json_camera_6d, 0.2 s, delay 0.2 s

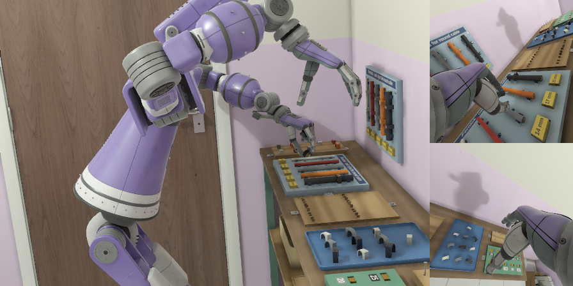R 245 -93 1370, 8 96 25, 96 -1 -27, 96, tips 15 -12 123, 21 106 124, 4 106 125, -13 107 122. L 297 26 2047, 29 96 -2, -71 23 67, 15, tips 15 -26 124, 15 -68 126, 6 -45 62, -10 -43 56. Base. Camera 626, -8 -97 -25
{"right": {"position": [0.245, -0.093, 1.370], "rotation": [0.259, -0.262, 0.929, 0.962, -0.014, -0.272], "gripper": 0.096, "thumb": [0.015, -0.012, 0.123], "index": [0.021, 0.106, 0.124], "middle": [0.004, 0.106, 0.125], "ring": [-0.013, 0.107, 0.122]}, "left": {"position": [0.297, 0.026, 2.047], "rotation": [-0.644, 0.186, -0.743, -0.706, 0.230, 0.670], "gripper": 0.015, "thumb": [0.015, -0.026, 0.124], "index": [0.015, -0.068, 0.126], "middle": [0.006, -0.045, 0.062], "ring": [-0.010, -0.043, 0.056]}, "base": [0.000, 0.000, 0.000]}

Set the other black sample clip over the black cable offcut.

{"right": {"position": [0.245, -0.093, 1.370], "rotation": [0.259, -0.263, 0.929, 0.962, -0.014, -0.272], "gripper": 0.096, "thumb": [0.015, -0.012, 0.123], "index": [0.021, 0.106, 0.124], "middle": [0.004, 0.106, 0.125], "ring": [-0.013, 0.107, 0.122]}, "left": {"position": [0.299, 0.034, 2.019], "rotation": [-0.703, 0.424, -0.571, -0.546, 0.192, 0.815], "gripper": 0.001, "thumb": [0.015, -0.034, 0.123], "index": [0.016, -0.060, 0.123], "middle": [0.006, -0.044, 0.063], "ring": [-0.010, -0.043, 0.056]}, "base": [0.000, 0.000, 0.000]}
